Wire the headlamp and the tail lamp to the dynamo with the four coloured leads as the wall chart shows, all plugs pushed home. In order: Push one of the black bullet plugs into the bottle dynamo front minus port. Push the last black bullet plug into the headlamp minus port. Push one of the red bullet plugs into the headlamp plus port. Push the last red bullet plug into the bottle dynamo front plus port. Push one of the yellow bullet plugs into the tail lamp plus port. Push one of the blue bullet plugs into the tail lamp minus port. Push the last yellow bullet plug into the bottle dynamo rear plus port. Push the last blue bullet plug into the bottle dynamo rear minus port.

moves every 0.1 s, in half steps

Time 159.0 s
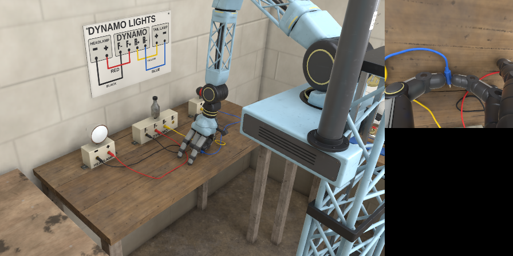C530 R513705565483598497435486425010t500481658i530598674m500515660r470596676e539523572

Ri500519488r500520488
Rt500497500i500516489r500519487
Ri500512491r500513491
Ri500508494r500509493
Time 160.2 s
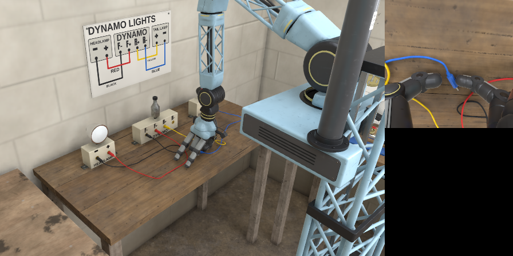C530 R514706564490599506435497424023t500476657i530626656m500522660r470624657e523522560

Rt500500501
hold
R502502500502498500500
R502500500502494500500
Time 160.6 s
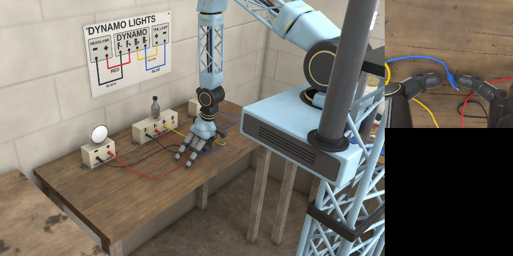C530 R514706564490599506435498424022t500476657i530625657m500522660r470624657e522522559

R502498498500486500500
R500496498500470500500
R500494500500454500500
R498498500500448500500e518498514
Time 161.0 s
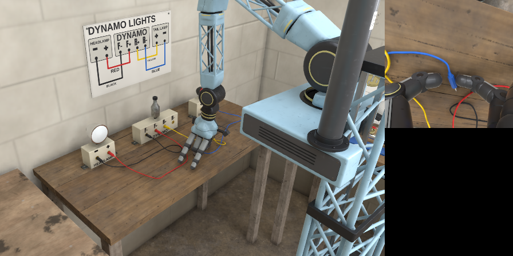C530 R515706564489599504453498412023t500476658i530625657m500522660r470624657e523522559

R500502500500450500500
R502506500500466500500
R500506500500484500500
R498504498500494500500
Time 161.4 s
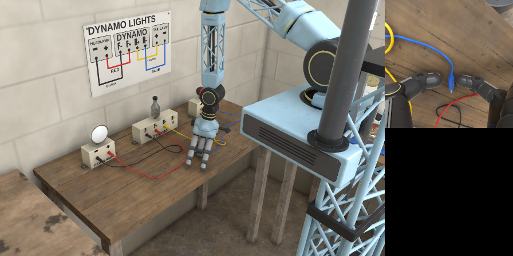C530 R514706564488599501478499403022t500476658i530625657m500522660r470624657e525522561

hold
R500504500
Rm500501500
Rm500499500
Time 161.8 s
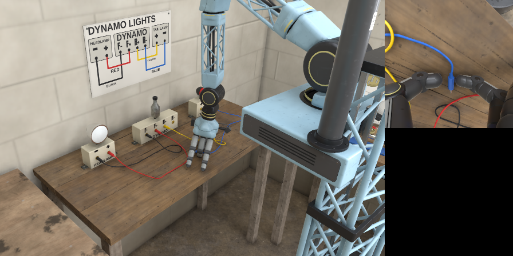C530 R514706564488599501479499402022t500476658i530625657m500522660r470624657e525522561

R498504498t500504500m500496500
R496502497
Rm500496500
Rt500503500m500496500
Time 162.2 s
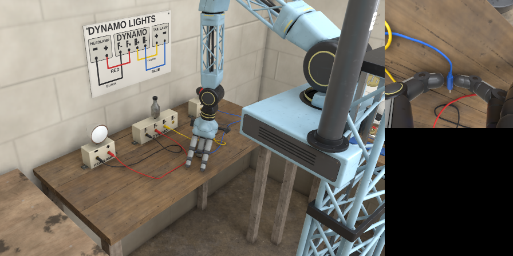C530 R514707563488599501479499402014t500480657i530625657m500517659r470624657e524522561

R500502500t500503501m500496501
Rm500496501
Rt500503501m500496501
Rt500504500m500495500
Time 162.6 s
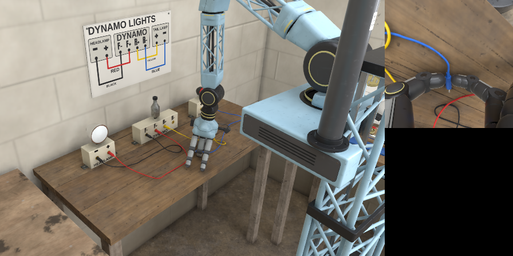C530 R514706563488599501478499402008t500482658i530625657m500514660r470624657e524522561

Rt500500499m500497499
Rt500507495i500497502m500487492r500495504
Rt500513491i500494506m500477484r500493506
Rt500517490i500490508m500473481r500493506
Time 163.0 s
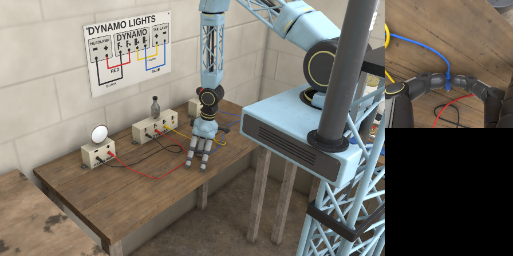C530 R514707563488599501478498402004t500484656i530623659m500511659r470621660e524522561

R500486502i500489509m500475482r500492506
R499466504t500517491i500492506m500473482r500492506
R497460508496504501500i500492506m500473481r500492506
R495466511488508502500i500493505r500492505
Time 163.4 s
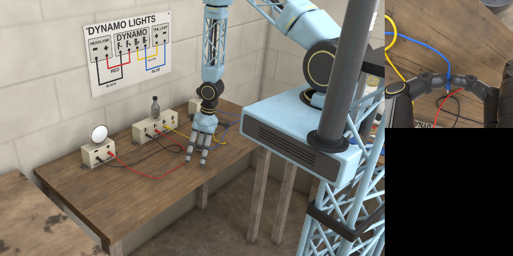C530 R513700564488599499476496403003t500485657i530609669m500511659r470611668e529517562

R496472519484510504500t500516490r500492505
R496474519484510504500r500492505
R494472517484510504500i500501499r500492504
R492472517482512504500
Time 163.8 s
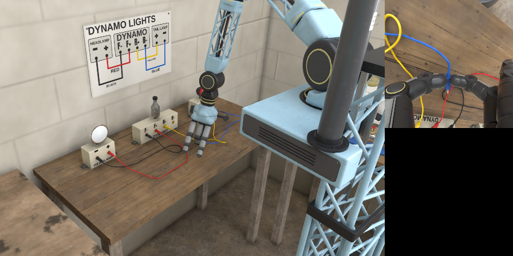C530 R512694568485598489469485406003t500485657i530605672m500511659r470601674e550515573

R493478523481512507500e612518556
R492484529479514509500r500495502e612530554
R488486532477514509500e608538550
R488486532477514509500e599542543
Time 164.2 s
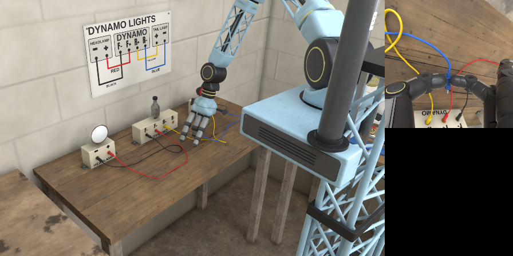C530 R509690574478595476462469413003t500485657i530603673m500511660r470595676e571519583

R490488534477516511500e590544536
R486496544472520516500e598566541
R480504561464526521500e605594544
R479516569461528523500e596614542
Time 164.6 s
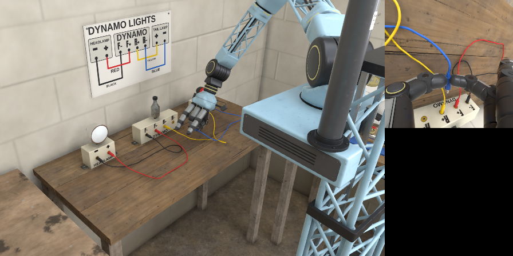C530 R506689582466586463454450426003t500485657i530603673m500511660r470595676e590532592

R476532564461528525500e579628536
R477542552467524527500e558624527
R482540535482516517500
R488530518
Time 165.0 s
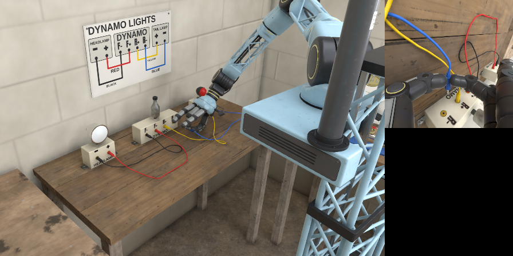C530 R501695594447570452454429447003t500485657i530603673m500511660r470595676e601555597

R493514505500502502500
hold
R500500502
hold
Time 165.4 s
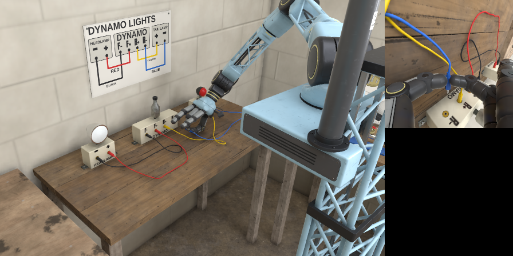C530 R500697594446569453454428448003t500485657i530603673m500511660r470595676e601558598

R494502503
R482502517498500498500
R468502531498498498500
R458502536498498498500
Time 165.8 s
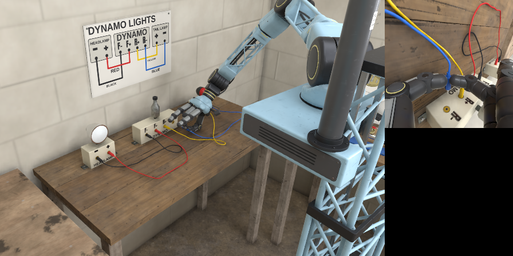C530 R495698599447569451454428448003t500485657i530603673m500511660r470595676e597559598

R458502536
R462500533
R469500528
R476500519
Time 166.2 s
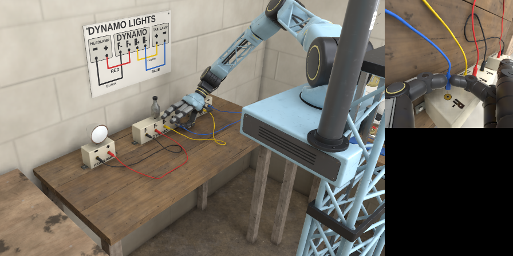C530 R488698606447569451453428449003t500485657i530603673m500511660r470595676e589563598

R485500512m500472479
R489500510
R489498512
R486498514
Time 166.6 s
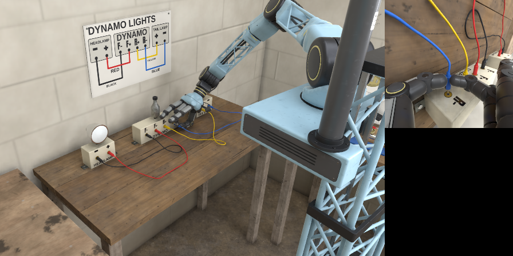C530 R486698606447569451453428449003t500485657i530603673m500511660r470595676e588565598

R484498516
R484498518
hold
R488498514
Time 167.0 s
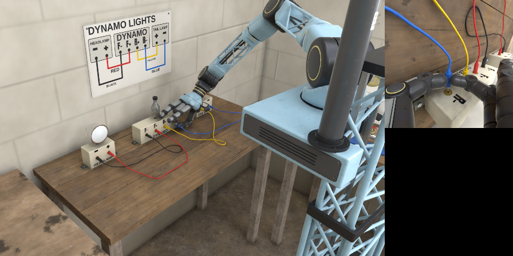C530 R485698607447569451453428449003t500485657i530603673m500511660r470595676e587565598

R490498513
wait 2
R495498509
R502498502
R518498485
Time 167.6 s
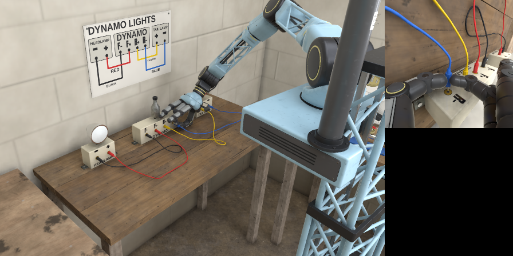C530 R485698607447569451453428449003t500485657i530603673m500511660r470595676e588565598

R536500469e526478501
R547498459t500514492i500504497m500476484r500498501
R549500457t500511494i500502499m500481488r500494502
R543500460t500507496m500486492
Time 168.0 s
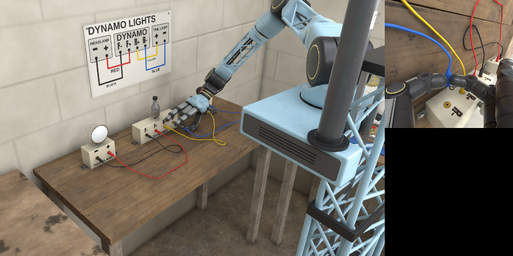C530 R494698600447569451453428449003t500485657i530602674m500511660r470593677e595560598

R536500467i500504497m500487492r500498501
R520500481r500502500
R507500493
Ri500505497r500503499
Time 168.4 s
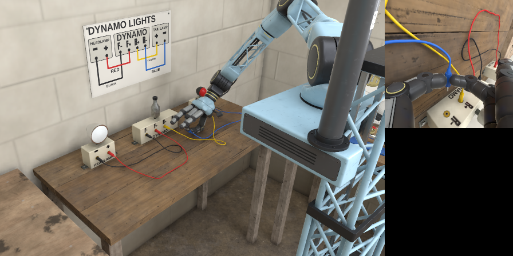C530 R499698595447569452453428449003t500485657i530601674m500511660r470592678e600558598

hold
R502498498
R514494486
R527490472502500498500
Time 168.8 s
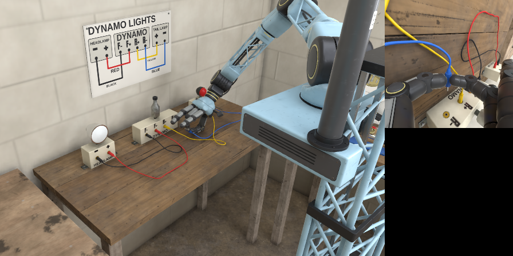C530 R500697595447569451453428449003t500485657i530606672m500511660r470594677e601558598

R532488455515500488500
R533488443527502478500
R528490438533502475500t500509495i500501499m500484490
R523496446531500476500t500511493m500481488
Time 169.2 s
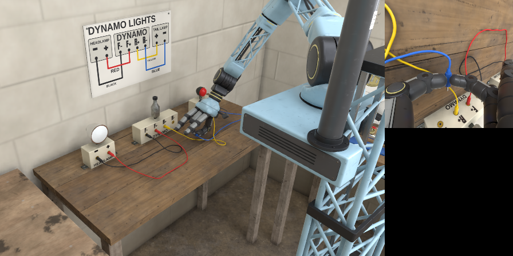C530 R507696583456582464444444439003t500485657i530606671m500511660r470594677e596540594

R520502457527500476500t500513492m500479486
R517506459525500476500t500515491m500476483
R517510461525500478500t500517489m500472480
R516516468526500480500
